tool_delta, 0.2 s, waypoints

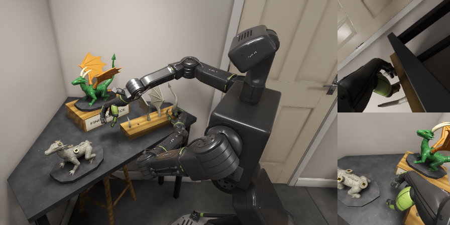R -237 636 834, -16 91 -38, -82 9 57, 40, tips 15 19 124, 23 74 125, 6 74 125, -10 40 66, -21 39 60. L 68 716 1051, -62 5 78, -78 -1 -62, 23, tips 15 -27 124, 23 -66 126, 7 -66 125, -10 -40 66, -22 -39 60. Base. Camera 771, 4 55 83, 100 -8 0

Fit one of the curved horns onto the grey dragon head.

R500500500500500500501t500500500i500501500m500500500r500500501l501500500 L498499509501500499499t500500499i500500500m500500500r500500500l500500500 B500500500
